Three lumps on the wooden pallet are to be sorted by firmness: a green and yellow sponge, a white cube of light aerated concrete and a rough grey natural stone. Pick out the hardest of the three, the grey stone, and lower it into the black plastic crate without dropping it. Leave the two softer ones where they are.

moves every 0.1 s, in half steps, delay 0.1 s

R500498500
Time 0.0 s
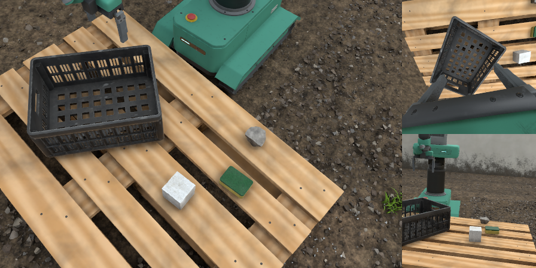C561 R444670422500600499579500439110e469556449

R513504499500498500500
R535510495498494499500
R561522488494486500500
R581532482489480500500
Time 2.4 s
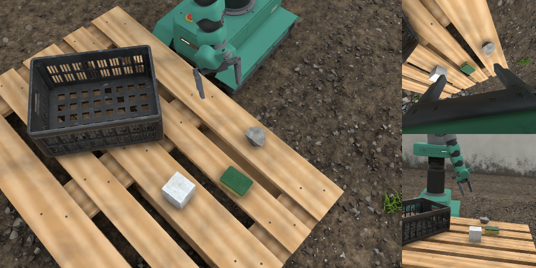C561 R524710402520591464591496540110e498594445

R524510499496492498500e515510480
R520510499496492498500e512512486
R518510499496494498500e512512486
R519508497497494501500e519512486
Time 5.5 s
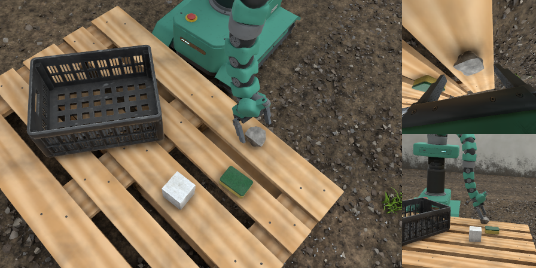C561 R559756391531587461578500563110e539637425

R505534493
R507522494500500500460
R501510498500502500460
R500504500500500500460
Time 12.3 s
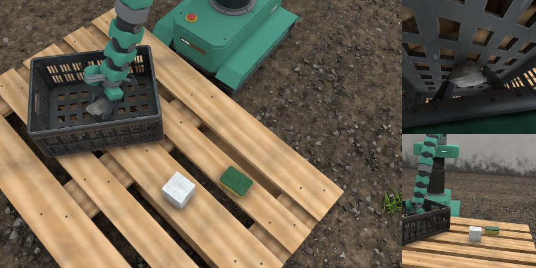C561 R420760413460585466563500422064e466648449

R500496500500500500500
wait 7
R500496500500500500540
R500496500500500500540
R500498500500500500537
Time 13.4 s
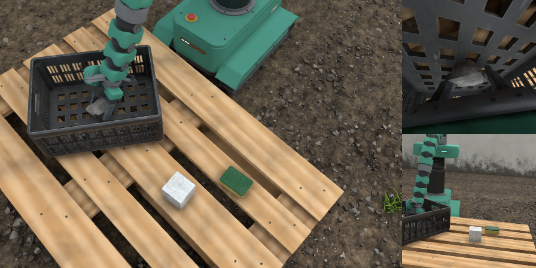C561 R420760412460585467563499423088e465648449

hold
hold
hold
R500492500
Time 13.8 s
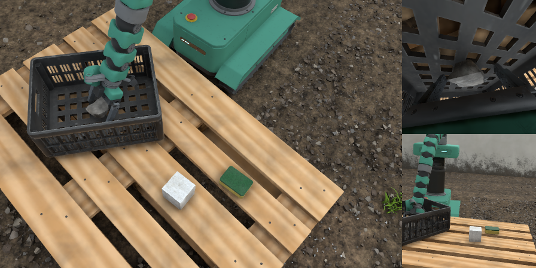C561 R420760413460585467563500423109e465648449

R500482500
R500466500
R501444503
R502422501
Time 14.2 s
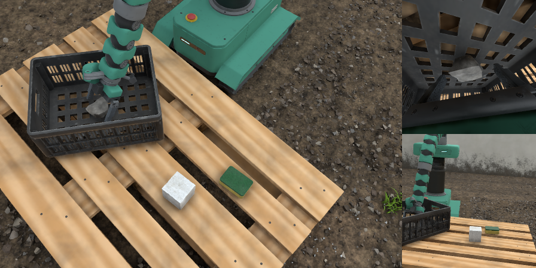C561 R420756413460585466563500423109e465645448

R499404497
R498400499502500501500
R499396497
R498394499500500500500
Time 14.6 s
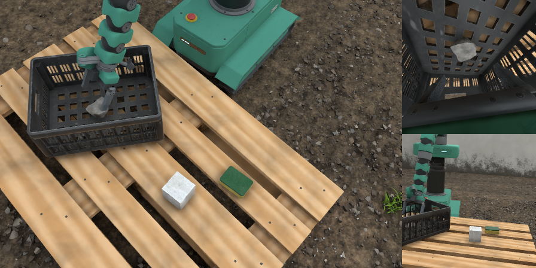C561 R420736413459585467563500423109e463626447

R496396498
R498404499
R500420496
R503444499e508454518
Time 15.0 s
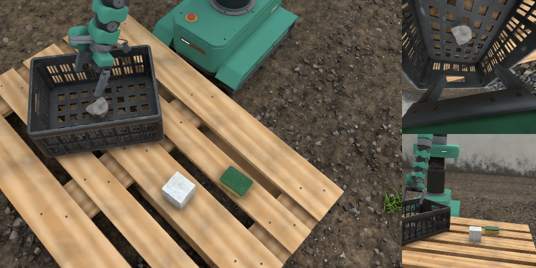C561 R420716413459585466563500423109e463606451

R500470500
hold
hold
hold
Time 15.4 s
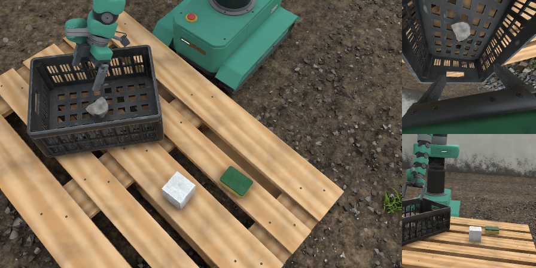C561 R420711413459585467563500423109e463600453

hold
hold
hold
hold
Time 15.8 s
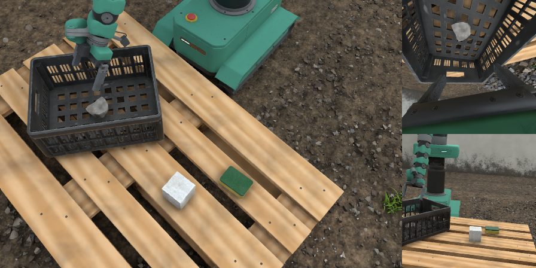C561 R420711413459585467563500423109e463600453

hold
hold
hold
hold
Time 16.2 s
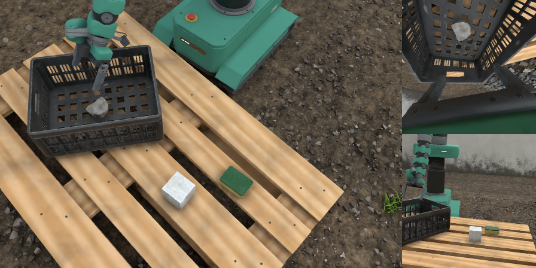C561 R420711413459585467563500423109e463600453

done
